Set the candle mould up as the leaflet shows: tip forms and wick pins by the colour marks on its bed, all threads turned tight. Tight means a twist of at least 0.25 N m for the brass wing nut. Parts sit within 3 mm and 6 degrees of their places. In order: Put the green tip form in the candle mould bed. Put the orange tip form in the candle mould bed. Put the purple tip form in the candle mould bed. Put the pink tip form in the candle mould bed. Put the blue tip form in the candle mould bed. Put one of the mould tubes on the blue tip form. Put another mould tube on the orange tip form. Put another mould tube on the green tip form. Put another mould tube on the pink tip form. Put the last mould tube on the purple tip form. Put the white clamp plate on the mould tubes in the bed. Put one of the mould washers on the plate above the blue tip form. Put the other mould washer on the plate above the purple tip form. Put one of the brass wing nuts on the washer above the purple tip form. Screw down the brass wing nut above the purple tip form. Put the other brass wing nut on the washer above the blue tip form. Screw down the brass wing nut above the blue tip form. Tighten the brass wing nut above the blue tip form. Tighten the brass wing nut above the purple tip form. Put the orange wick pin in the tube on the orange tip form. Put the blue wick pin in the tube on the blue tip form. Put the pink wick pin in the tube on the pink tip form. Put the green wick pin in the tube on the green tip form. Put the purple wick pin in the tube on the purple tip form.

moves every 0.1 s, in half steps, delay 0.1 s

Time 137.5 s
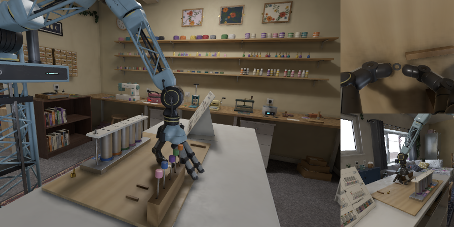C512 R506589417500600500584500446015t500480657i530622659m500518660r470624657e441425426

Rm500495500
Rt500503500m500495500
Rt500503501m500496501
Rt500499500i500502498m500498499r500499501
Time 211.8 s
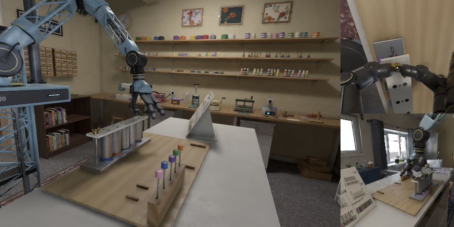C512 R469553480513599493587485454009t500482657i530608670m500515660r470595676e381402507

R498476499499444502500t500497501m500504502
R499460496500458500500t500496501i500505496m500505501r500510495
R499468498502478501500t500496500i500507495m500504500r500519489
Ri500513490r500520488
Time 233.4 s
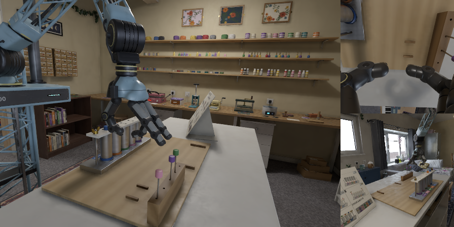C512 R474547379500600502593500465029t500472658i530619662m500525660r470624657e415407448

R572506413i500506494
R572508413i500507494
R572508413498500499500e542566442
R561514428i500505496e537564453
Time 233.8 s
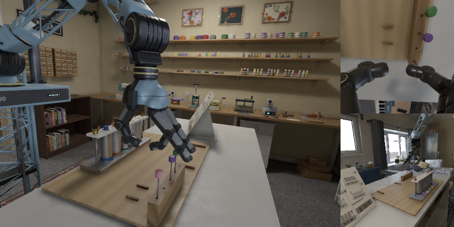C512 R489549360499600501594501465029t500472658i530619662m500525660r470624657e426420435

R541526454i500502498
R519526477i500501499
R507514492
hold
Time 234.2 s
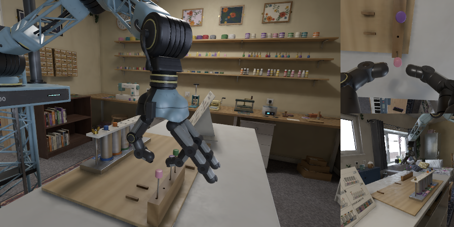C512 R499553348499600501593501464029t500473658i530624658m500525660r470624657e432432427

hold
hold
R498516499
R497530497t500502500m500498500
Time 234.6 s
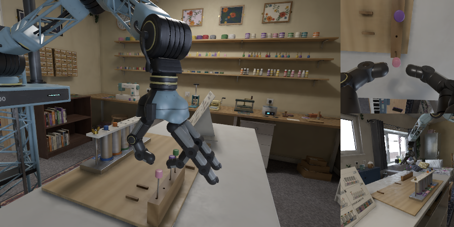C512 R499553348500600500593500464029t500473658i530624657m500525660r470624657e432432427

R497540497t500505500m500495500
R499536498t500508500m500492500
R500522500t500510500m500490500
Rt500500499i500499501m500498499
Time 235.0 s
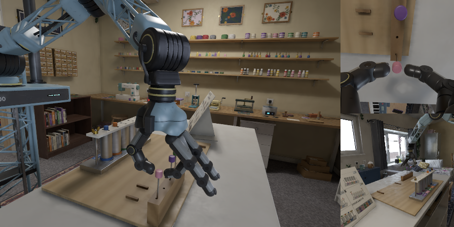C512 R498560348500600500593501464021t500476658i530624657m500521660r470624657e433435425

Rt500497500i500500499m500499500
Rt500499498i500499501m500495497r500498502
Rt500504497i500494505m500491496r500493506
Rt500507497i500493506m500489495
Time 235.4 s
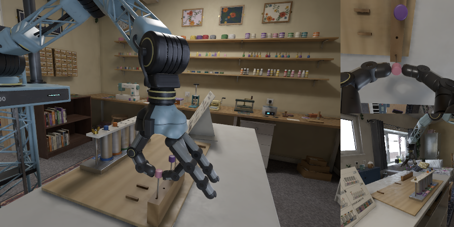C512 R499560348500600500593500464016t500478658i530624658m500517660r470624657e433435425

Ri500492506r500492506
Rt500507498i500492506m500491496r500492506
Ri500492506m500490496r500492506
Ri500492505r500492505
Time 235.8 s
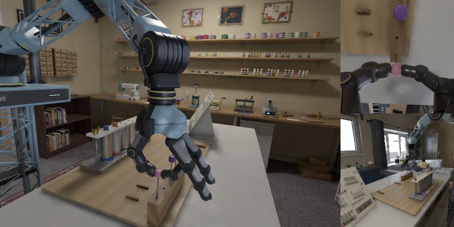C512 R499560348500600500593500464012t500479657i530615665m500515659r470615665e433435425

Ri500492505r500492505
R500498500i500492505r500493504
R500482500i500492505r500492504
R500460500i500493504
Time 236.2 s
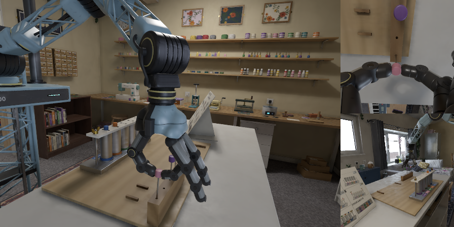C512 R499560348500600500593500464012t500480657i530605671m500515659r470605671e433435425

R498434501r500494503e483468514
R496420505m500489495r500494502e480460519
R491426524e474452530
R481442549i500498501e470448543
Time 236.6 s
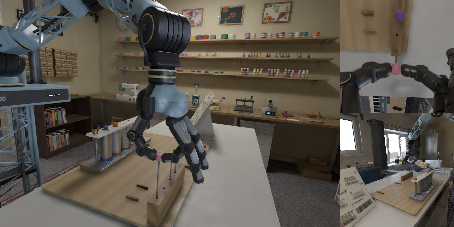C512 R498547348500600500593500464012t500479658i530599675m500515659r470597675e430428428

R471460577e465444561
R466472594e461442570
R464480602e460446574
R464482602
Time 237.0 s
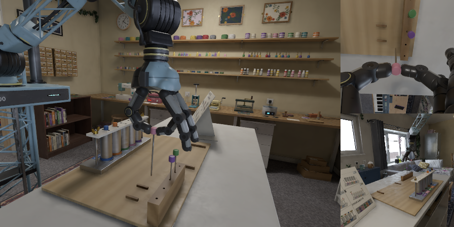C512 R493537363501600500593499464012t500479658i530597676m500515659r470594676e423416440

R464482602
R463482604
R464482602
R464482602e446460561
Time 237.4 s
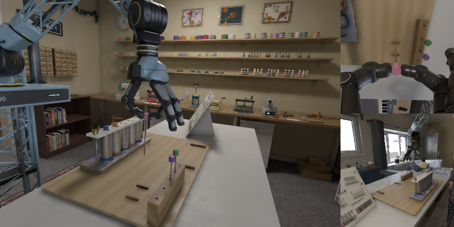C512 R485533385501600500593499464012t500479658i530597676m500515660r470594676e412405454

R464482602e445462561
R465482604e442464556
R464480602e440464549
R464480602e437466544
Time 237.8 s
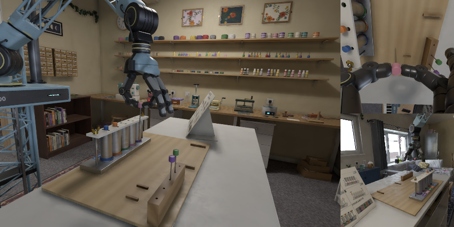C512 R478529407501600500594499465012t500479658i530597676m500515660r470594676e400396466

R464482602e436468541
R464482602e435472537
R466482602e436472533
R464482602e435474529
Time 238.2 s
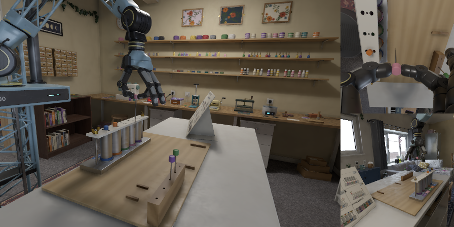C512 R470524429501600500594499465012t500479658i530597676m500515660r470594676e386389475

R464482600e436476525
R465484596e441482522
R475500570e465490519
R486518542
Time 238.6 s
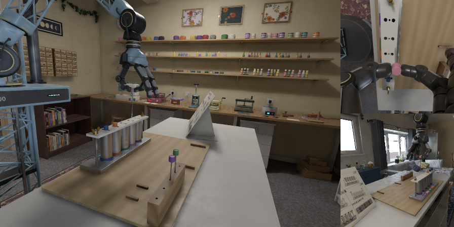C512 R462520450501600499594499465012t500479658i530597676m500515660r470594676e372384481

R495520517
R499508504502500501500
hold
hold
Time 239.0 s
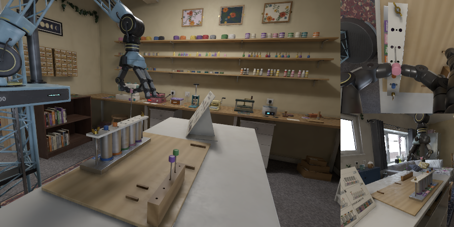C512 R460522455500600499594500465012t500479658i530597676m500515660r470594676e371384483

R502510501
R502516501
R500516500
R501512498
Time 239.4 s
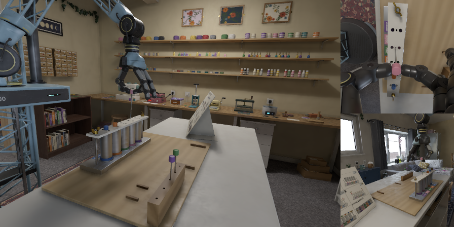C512 R460524455500600500594500465012t500479658i530597676m500515660r470594676e372385483

R499512498
R499512496
R499512498
R498512499
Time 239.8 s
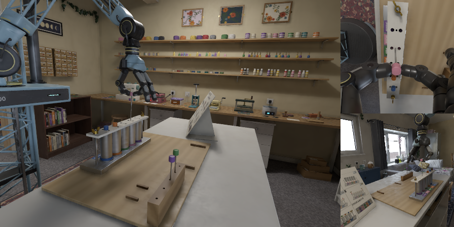C512 R460526455500600500594500465012t500479658i530597676m500515660r470594676e373386483

hold
R500504500
hold
hold
R499524498501500498500
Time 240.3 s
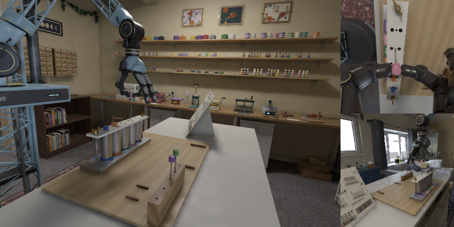C512 R460527455500600500594500465012t500479658i530597676m500515660r470594676e374386483

R497548497
R495576496503500497500e538522507
R495592496504500493500
R495592496
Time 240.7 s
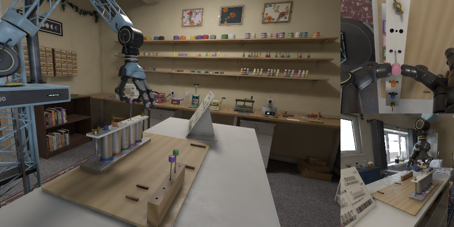C512 R460536455501600501594499465012t500479658i530597676m500515660r470594676e379389484

R499578498
R500556500
R500538500
R498518499
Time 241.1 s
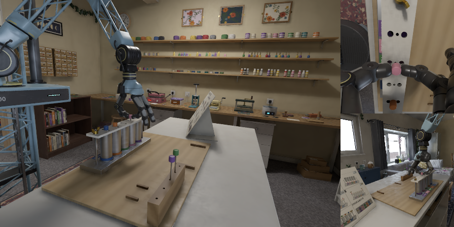C512 R459553454503600502594498465012t500479658i530597676m500515660r470594676e389395484

hold
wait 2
Rt500503499m500494497
R500502500t500499500m500499500
Rm500501500
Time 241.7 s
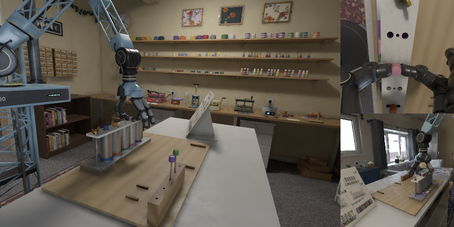C512 R459554454504600502594497465012t500480657i530597676m500515660r470594676e390395484

Rt500499500
Rt500499500m500501500
Ri500502499m500501500r500502499
Rt500494501i500505497m500506500r500506498
Rt500491501i500515491m500510500r500517491
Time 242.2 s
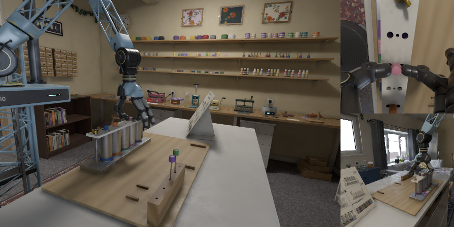C512 R459554454504600502594497465016t500478657i530598675m500517660r470595675e390395484

Rt500491501i500519488m500507500r500520489
Rt500492501i500516489r500519488
R498502499i500513490r500513490
R501488496r500508493
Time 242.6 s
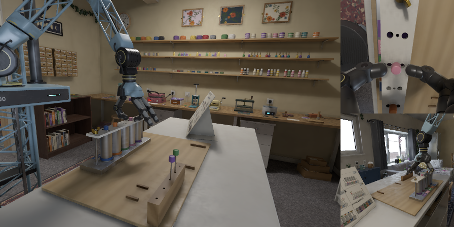C512 R459554454504600502594497465032t500470657i530617663m500525660r470618663e390395484

R505470491i500506495r500505495
R522470467t500502501e497496495
R542482437t500505500
R555494418499500502500r500501499
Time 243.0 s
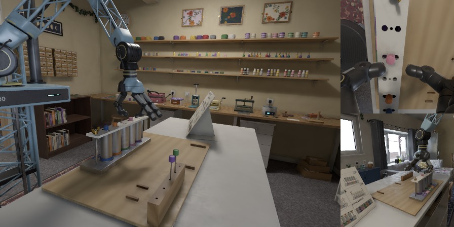C512 R462549450504600502594497465034t500468658i530624657m500525660r470624657e389394483

R560496409
R560496411t500502500
R560498411498500501500e555532470
R560498411e554534472
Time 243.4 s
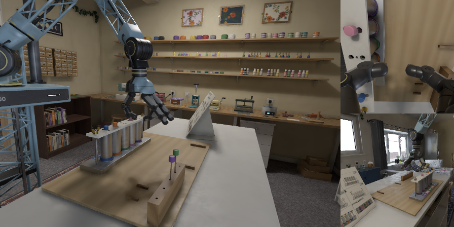C512 R475548431503600502594498465030t500472658i530624657m500525660r470624657e399399475

R559498413e552534465
R558498411
R558498411498500499500
R559498413
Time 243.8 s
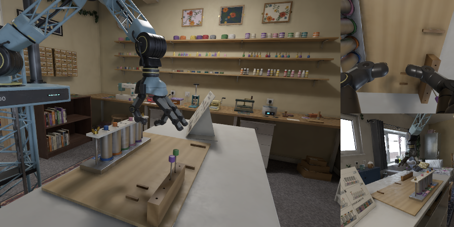C512 R488547412501600501594499465029t500472658i530624657m500525660r470624657e411407468

R558498415e547544453
R559496413500500500500
R559498413
R557506415498500499500
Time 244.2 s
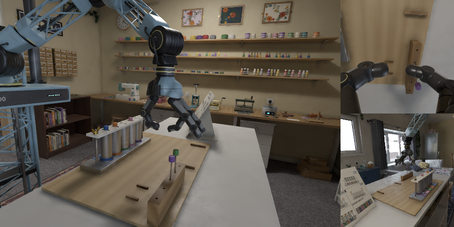C512 R500546394500600501594500465029t500472658i530624657m500525660r470624657e422416458

R552518422
R537530446
R518540474e523534484
R504530493
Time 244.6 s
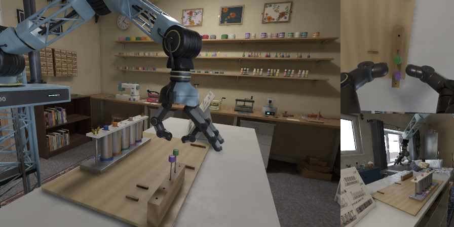C512 R510550380500600500594500465029t500472658i530624657m500525660r470624657e430427446

hold
hold
R498502499500502500500
hold
